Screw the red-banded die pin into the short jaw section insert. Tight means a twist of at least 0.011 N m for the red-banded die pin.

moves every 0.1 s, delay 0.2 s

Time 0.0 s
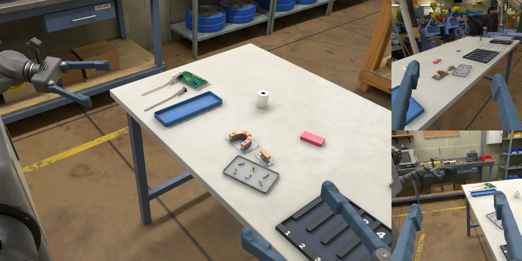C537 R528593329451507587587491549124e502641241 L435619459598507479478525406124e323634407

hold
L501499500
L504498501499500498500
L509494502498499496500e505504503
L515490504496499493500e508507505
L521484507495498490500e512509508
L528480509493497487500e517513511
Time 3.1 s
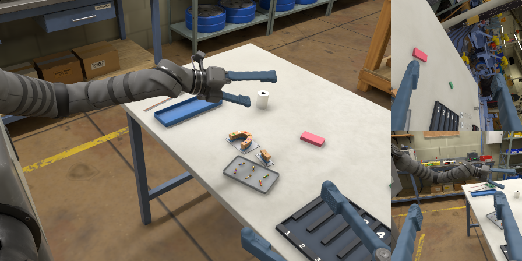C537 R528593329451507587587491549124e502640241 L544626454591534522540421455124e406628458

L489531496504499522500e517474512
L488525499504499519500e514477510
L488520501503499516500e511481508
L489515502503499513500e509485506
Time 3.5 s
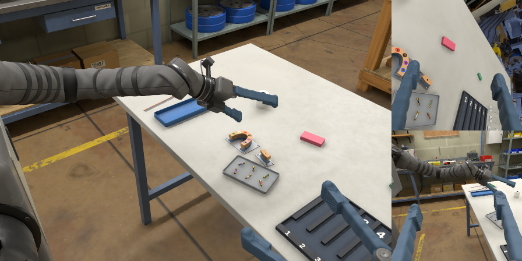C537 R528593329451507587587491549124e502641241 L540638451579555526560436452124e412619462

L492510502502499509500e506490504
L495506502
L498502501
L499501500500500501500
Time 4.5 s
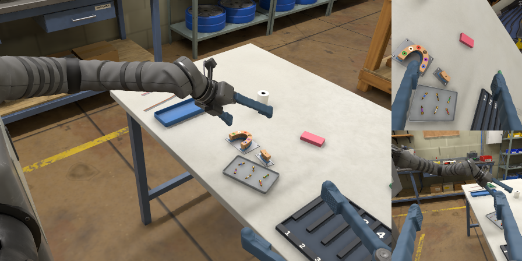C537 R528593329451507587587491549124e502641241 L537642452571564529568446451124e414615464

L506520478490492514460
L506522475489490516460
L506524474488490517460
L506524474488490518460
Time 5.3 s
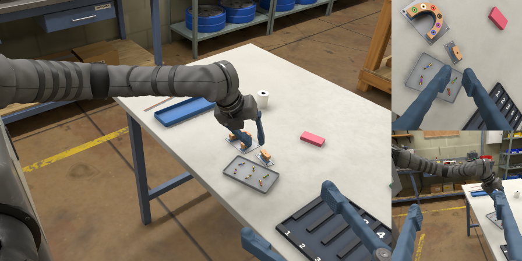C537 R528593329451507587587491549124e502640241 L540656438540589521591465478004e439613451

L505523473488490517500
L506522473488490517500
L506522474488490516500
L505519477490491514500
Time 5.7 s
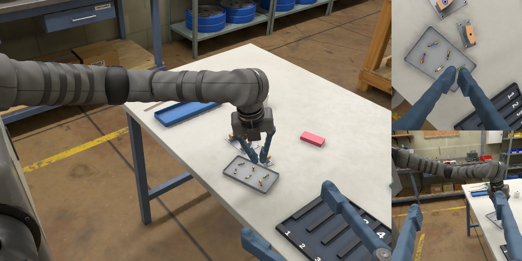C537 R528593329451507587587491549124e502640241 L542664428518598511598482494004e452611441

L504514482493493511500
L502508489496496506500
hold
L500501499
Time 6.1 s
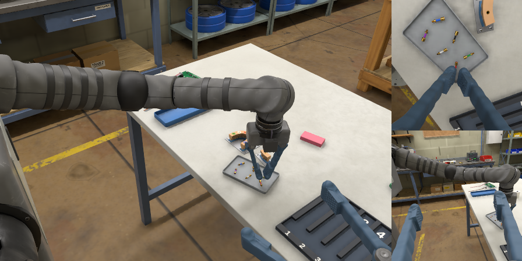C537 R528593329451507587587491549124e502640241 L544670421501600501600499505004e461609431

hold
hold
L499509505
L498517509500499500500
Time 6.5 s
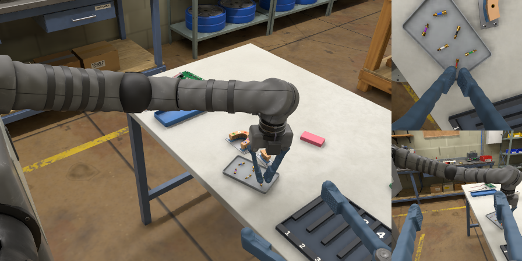C537 R528593329451507587587491549124e502641241 L544671420500600500600500506004e461609431

L498522510
L499521506
L500519502
L500517501
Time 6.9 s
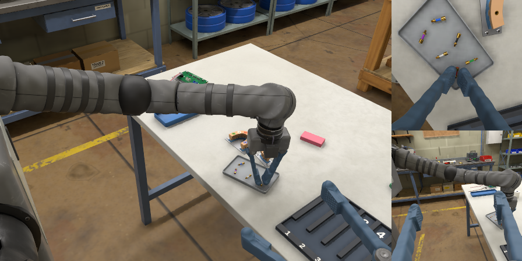C537 R528593329451507587587491549124e502641241 L544677423500600500600500507004e460611431

L499516501
hold
hold
hold
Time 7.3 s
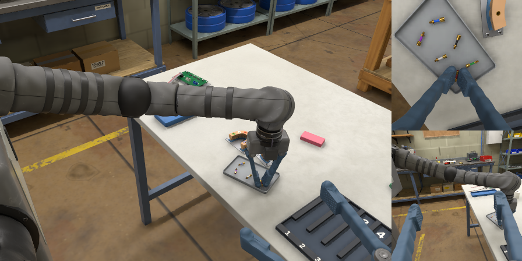C537 R528593329451507587587490549124e502641241 L544678423501600500600499507003e461611430

L499506501
L498497501
L499490501
L499485500
L500486500
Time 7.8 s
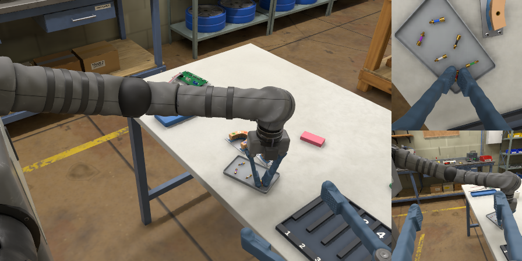C537 R528593329451507587587491549124e502641241 L544677423500600500600500507003e460611431

L500493500
hold
hold
hold
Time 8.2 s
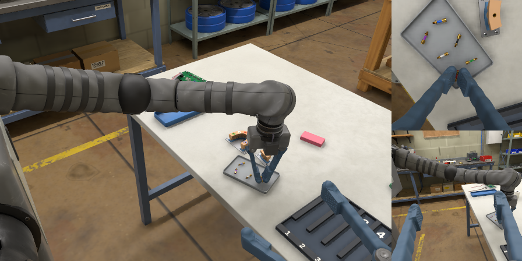C537 R528593329451507587587491549124e502641241 L544674423500600500600500507003e460610432

L496500503500504500500
L491499507500508500500
L485499513500514500500
L480499517500519500500
L478499519500522501500
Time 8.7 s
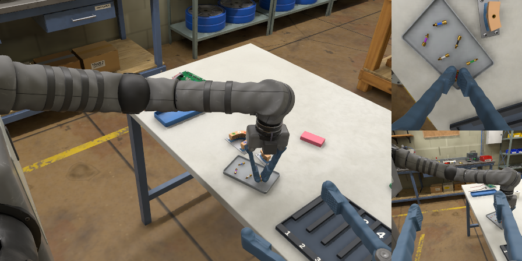C537 R528593329451507587587491549124e502641241 L542673424500600500600500501003e458611434

L477499520499523501500
L476499520499524501500
L476500520500524500500
L476501520500524500500
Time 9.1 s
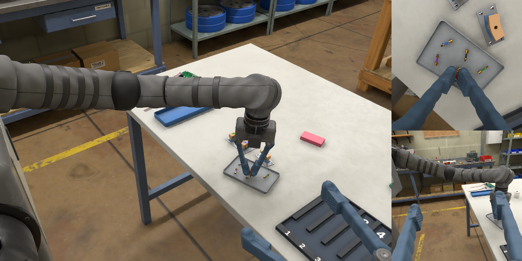C537 R528593329451507587587491549124e502641241 L534673431500600500597500476003e451613442

L477502520500523500500
L480502517500519501500
L485501513500514500500
L491500507500509500500
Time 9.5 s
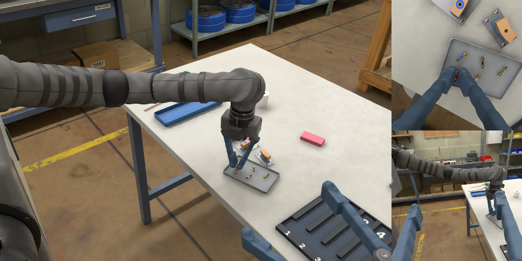C537 R528593329451507587587491549124e502641241 L527673437500600500588500452003e444615447

hold
hold
L500501500500500501500
hold
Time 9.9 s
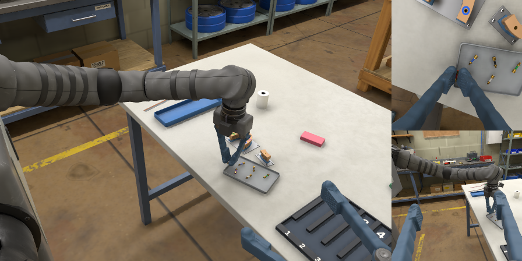C537 R528593329451507587587491549124e502641241 L523673441501600500580500440003e440616450

L500500500
L500500500
L500503500
L500507501
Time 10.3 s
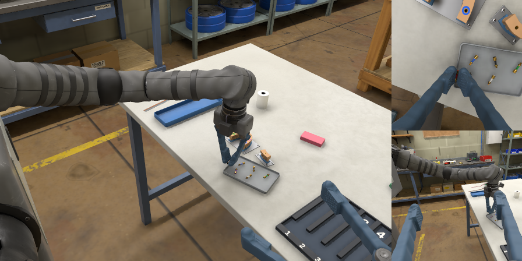C537 R528593329451507587587491549124e502641241 L523674441500600500580500441003e441615449

L500509501
L500508500
L500505500
hold
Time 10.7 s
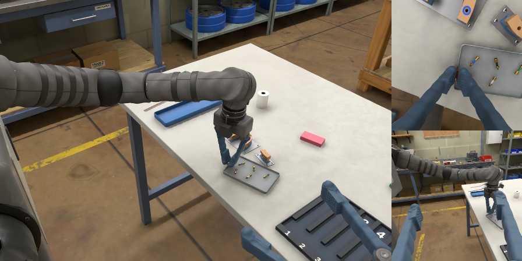C537 R528593329451507587587491549124e502641241 L523675441500600500580500441003e440616449

hold
L500504500500500500503
hold
hold
hold
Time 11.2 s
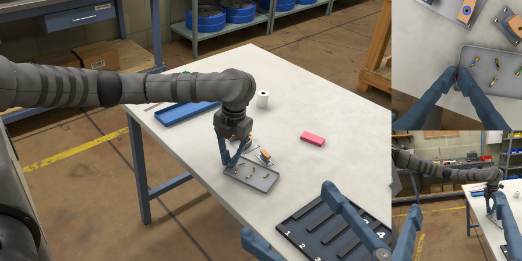C537 R528593329451507587587491549124e502641241 L523676441500600500580500441005e440617449

hold
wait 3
L502499502498500501500
L503499504497500502500
L505499506496500503500
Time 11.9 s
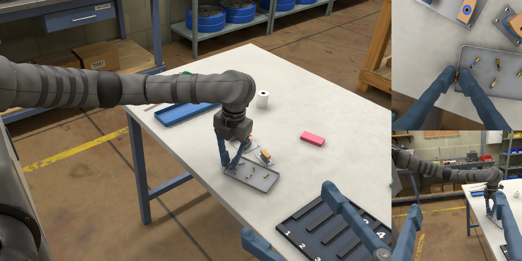C537 R528593329451507587587491549124e502641241 L523677441500600500580500441008e440617449

L505500507496500503500
L505500507
L504501506498500501500
L503500504
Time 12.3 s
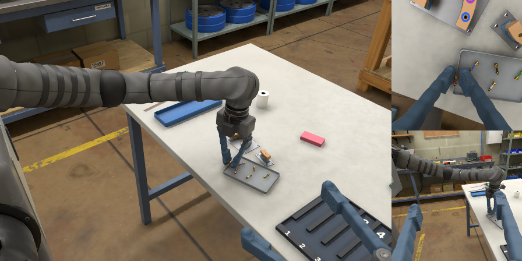C537 R528593329451507587587491549124e502641241 L525677443496600495580500441008e444615447

hold
hold
hold
L500500501500500500492
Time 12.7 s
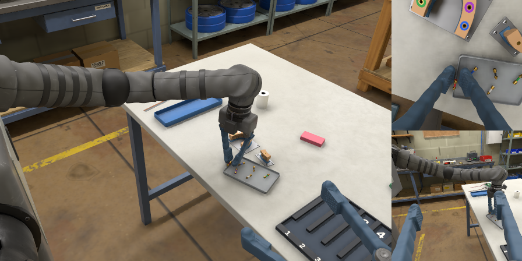C537 R528593329451507587587491549124e502641241 L526677444496600494580500441008e445614446

hold
hold
hold
hold
hold
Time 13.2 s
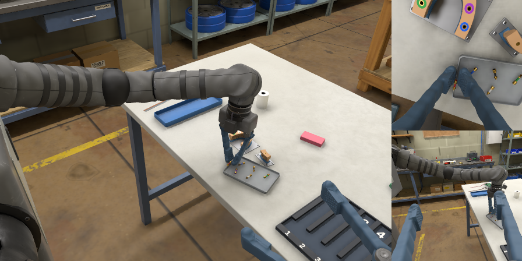C537 R528593329451507587587491549124e502641241 L526677444496600494580500441004e445614446

L500495500
L501490500501500499500
L504484501505501496500
L508483501510501491500
L511486502514502487500
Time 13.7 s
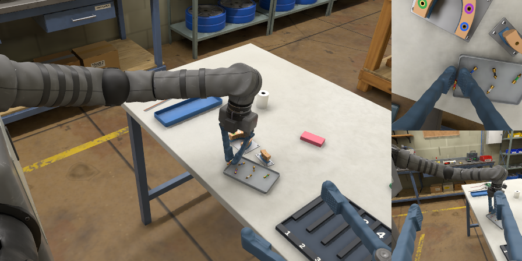C537 R528593329451507587587491549124e502641241 L526675444497600495580500441004e444613447

L513491502516502485500
L514494503516503485500
L514495502517503484500
L514495503517503484500
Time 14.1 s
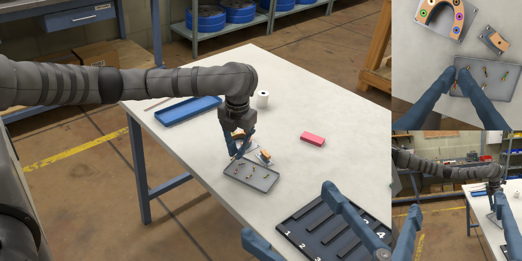C537 R528593329451507587587491549124e502641241 L530670445512599511579498439004e440616450

L514494503517503483500
L514495503517503484500
L514494503517503484500
L514494502517503484500
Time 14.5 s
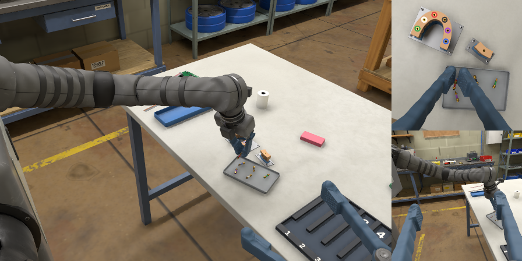C537 R528593329451507587587491549124e502641241 L535668446530591530576496435004e435620451

L514494502518503483500
L513494502518503483500
L513494502518503483500
L513493502517503484500
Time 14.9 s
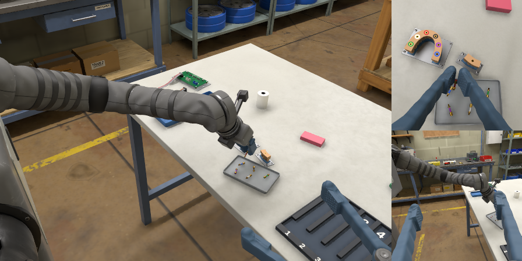C537 R528593329451507587587491549124e502641241 L539666447548575546573495432004e431623450

L513493502517503484500
L513493502517503484500
L514493502518503483500
L513493502518503483500
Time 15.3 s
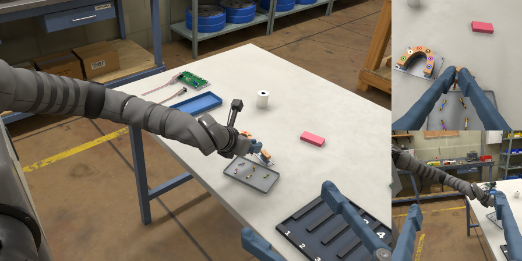C537 R528593329451507587587491549124e502641241 L544664448562554557570496428004e429627449

L513494502518503484500
L512497502517503484500
L512501503516503485500
L509505503513503488500
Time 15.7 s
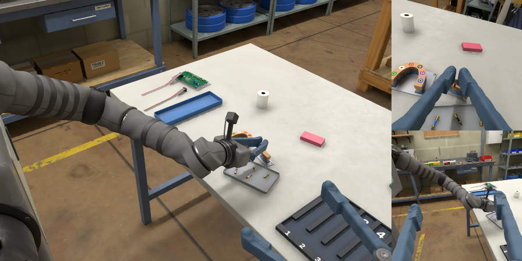C537 R528593329451507587587491549124e502641241 L549662449572528564567498426004e430630446

L506506503509502491500
L503505501505501495500
hold
hold
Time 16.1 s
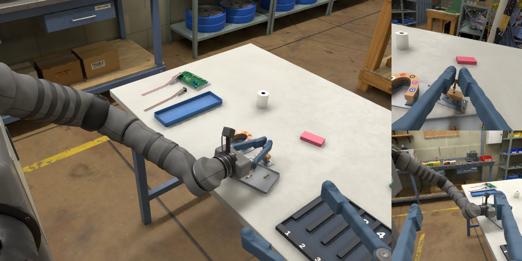C537 R528593329451507587587491549124e502641241 L552663450576509564564500424004e431632443

hold
L500500500498500501500
L499500499496501502500
hold
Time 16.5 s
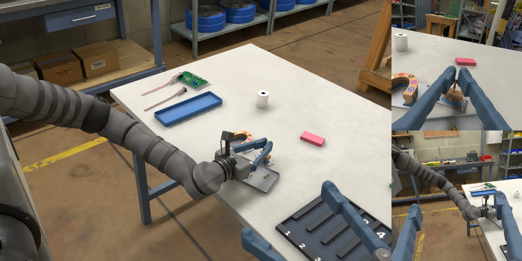C537 R528593329451507587587491549124e502641241 L552664450576507564564500424004e431632443

L499500500498500502500
hold
hold
hold
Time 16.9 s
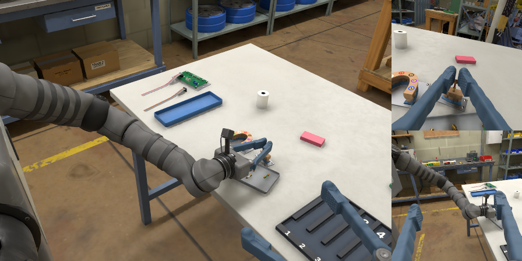C537 R528593329451507587587491549124e502641241 L551664449576511564564499423004e430632444

L501501500
hold
hold
L500501501
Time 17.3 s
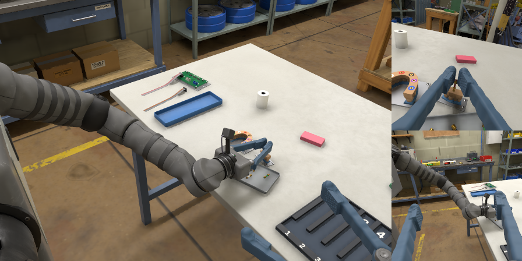C537 R528593329451507587587491549124e502641241 L552664449576511564564499423004e431632444

hold
L500502501
L500502500
L500502499500501500500
L500501499500507500500
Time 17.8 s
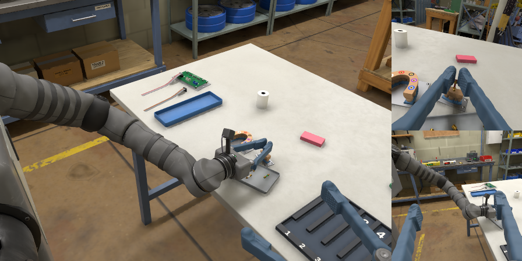C537 R528593329451507587587491549124e502641241 L552665450576511564564499423000e431632444

L501501499500514499500
L501500500500516500500
L500501500500511500500
hold
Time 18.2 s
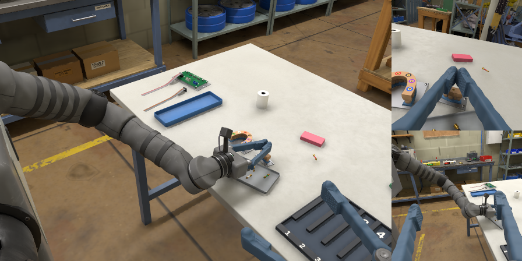C537 R528593329451507587587491549124e502641241 L552665449583511554555498416000e427629449

hold
hold
L500500500
hold
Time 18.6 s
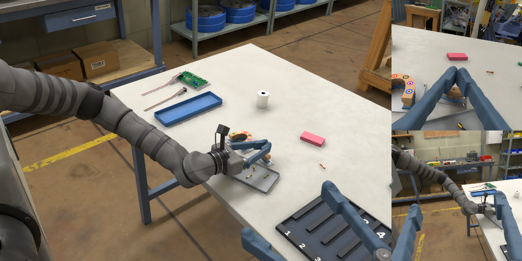C537 R528593329451507587587491549124e502641241 L552665449586511550551498414000e426627451

hold
hold
L507498499499501502510
L516497497498502505508
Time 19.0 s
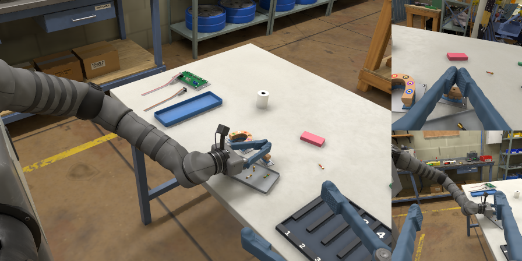C537 R528593329451507587587491549124e502641241 L552665449586511550551498414000e426627451

L528495496496504509500
L537495494495505512500
L543497493494506514500
L546502492493506515500
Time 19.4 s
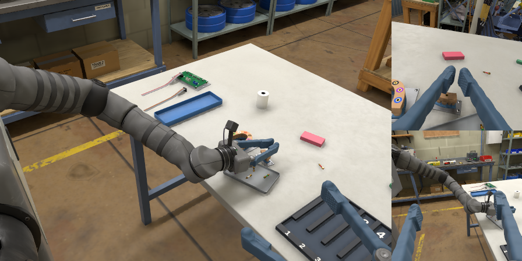C537 R528593329451507587587491549124e502641241 L560664448586520547548500412006e432623450

L547507492493507515500
L547511491493507515500
L547513491493507515500
L546514492493506515500
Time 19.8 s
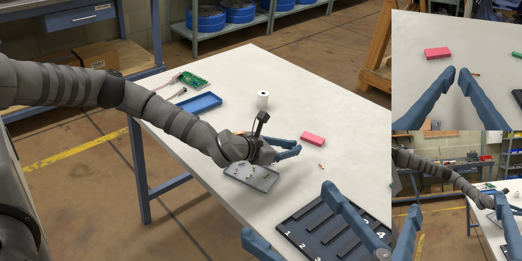C537 R528593329451507587587491549124e502640241 L576666445584538538541501409006e446614446

L543512493494505513500
L538510494496504509500
L530508495
L520506497499501502500
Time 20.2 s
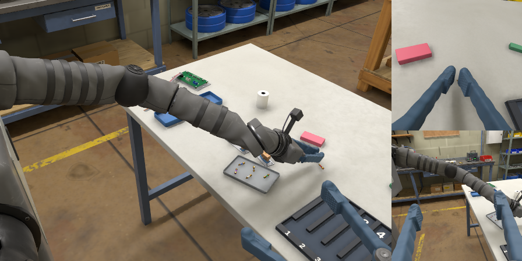C537 R528593329451507587587491549124e502640241 L591670443580553530535500406006e462606432

L511503498
hold
hold
hold
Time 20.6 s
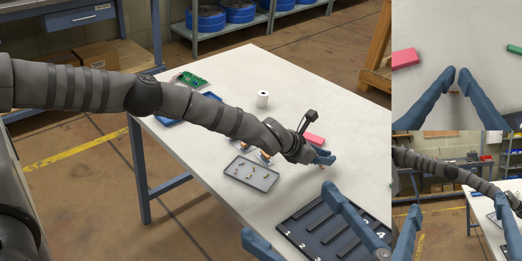C537 R528593329451507587587491549124e502640241 L597672442579554528534500406006e468605422

hold
L500506501500499500500
L501510501
L500512501500499500500
L500509500500499500500
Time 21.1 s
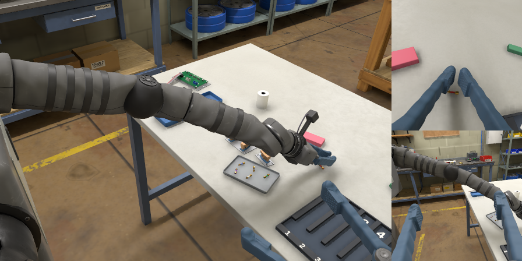C537 R528593329451507587587491549124e502641241 L597673442579554529535500406006e468606420

hold
hold
hold
hold
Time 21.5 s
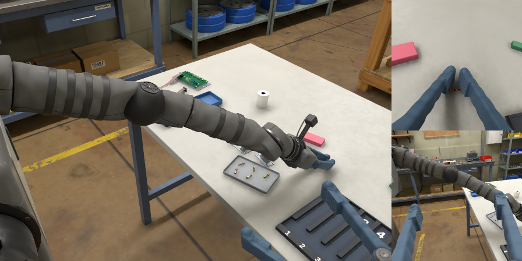C537 R528593329451507587587491549124e502641241 L597676442579554530535500406006e469608417

L499501500
L497502499
L495502499
L494502498
L494502498
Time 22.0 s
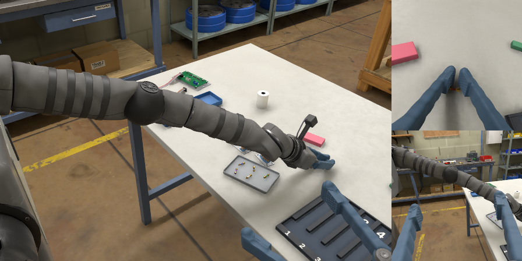C537 R528593329451507587587491549124e502641241 L596676442579554530535500406006e468608419

L494501498
hold
hold
hold
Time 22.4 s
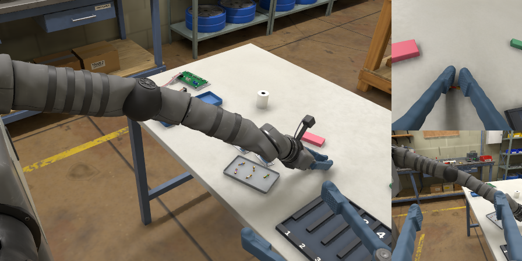C537 R528593329451507587587491549124e502641241 L595676441579554530535500406006e466608423

hold
L497501499500499501500
L495501498500497501500
L492502497500495501500
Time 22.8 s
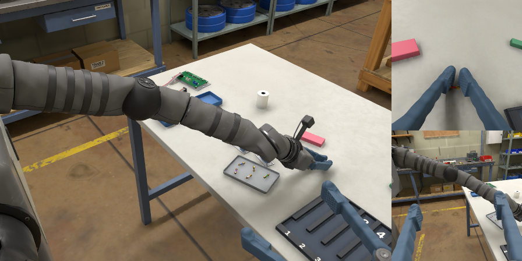C537 R528593329451507587587491549124e502641241 L594676441578554530536500407006e466608423

L490501496499494501500
L487502495499492501500
L485502494499490501500
L483501492499489501500e498502503
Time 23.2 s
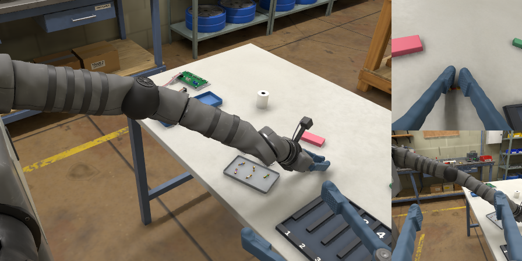C537 R528593329451507587587491549124e502641241 L592676440576555535542500409006e465608425

L482501491499488501500
L482501490500487501500
L482501489499487502500
L482501488499487502500
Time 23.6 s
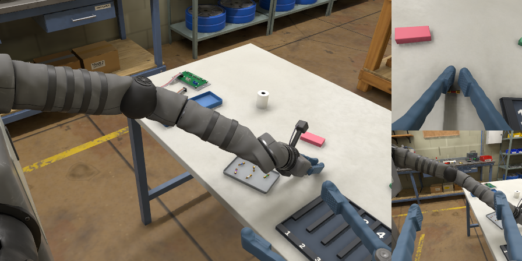C537 R528593329451507587587491549124e502641241 L587676438571556543552500415006e464609426

L482501487499487502500
L483501486499490502500
L484501486498493502500
L485502487498496502500
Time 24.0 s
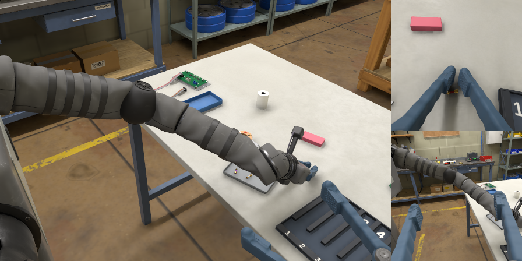C537 R528593329451507587587491549124e502641241 L580676434562557554565500424006e464612423

L486501488
L488501489
L490501490500499501500
L492501492
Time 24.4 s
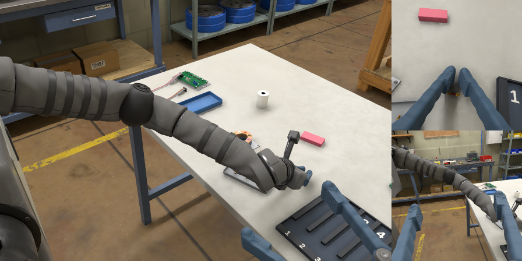C537 R528593329451507587587491549124e502641241 L576676430560559555568500427006e463613424

L494501494
hold
hold
hold
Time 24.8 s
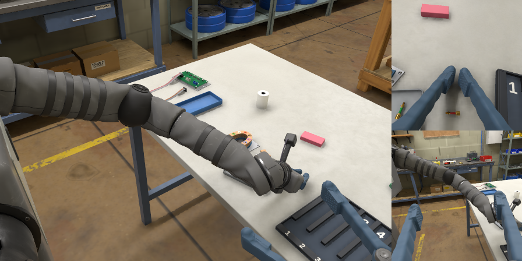C537 R528593329451507587587491549124e502641241 L573676427559559555568500427006e462614425

hold
hold
hold
hold
